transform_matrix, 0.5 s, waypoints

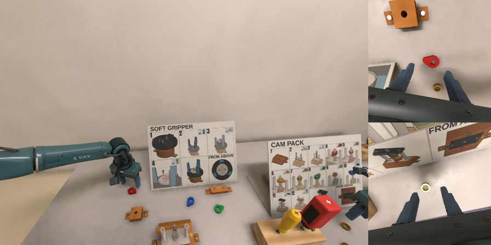R 385 -599 71, 0 -1 -100, 14 -99 1, 45. L 479 258 58, 0 0 -100, 17 99 0, 61. Base. Head 3 31. Camera 122 5 593, 86 4 -51, 5 -100 0
right matrix: 0.990 0.140 -0.002 0.385 0.140 -0.990 -0.007 -0.599 -0.003 0.006 -1.000 0.071; gripper: 0.045
left matrix: -0.985 0.172 0.005 0.479 0.172 0.985 -0.001 0.258 -0.005 0.000 -1.000 0.058; gripper: 0.061
base: 0.000 0.000 0.000
head: 0.046 0.538

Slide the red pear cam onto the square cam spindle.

right matrix: 0.990 0.140 0.001 0.383 0.140 -0.990 -0.006 -0.600 0.000 0.006 -1.000 0.070
left matrix: -0.985 0.173 0.013 0.478 0.173 0.985 -0.001 0.258 -0.013 0.001 -1.000 0.059
base: -0.002 -0.001 0.001
